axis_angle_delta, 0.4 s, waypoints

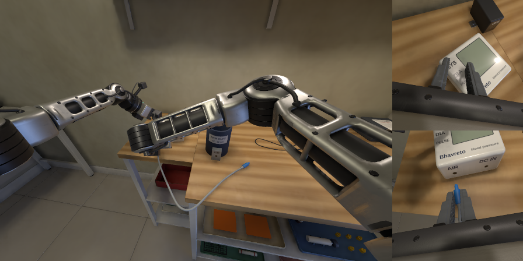R 542 45 51, 70 -7 -71, -10 -100 0, 11. L 687 45 93, 39 -59 -71, -84 -55 0, 29. Base. Head -12 35. Camera 126 -17 399, 80 -16 -58, -20 -98 0

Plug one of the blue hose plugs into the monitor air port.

right position: 1.4 0.0 -1.4; rotation: -0.14 0.07 -0.99 0.7; gripper: 0.0
left position: 0.2 -0.2 -0.4; rotation: 0.14 -0.76 0.63 0.2
base: 0.0 0.0 0.0
